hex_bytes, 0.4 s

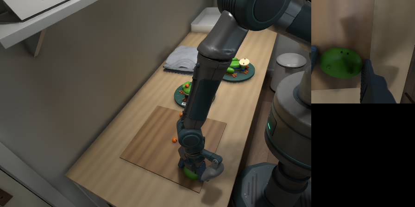R 38 728 369, 9 99 -9, 72 -13 -69, 80. Base. Camera 748, -12 66 74, 98 18 0

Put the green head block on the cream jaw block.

8008008008008008003E5800800800
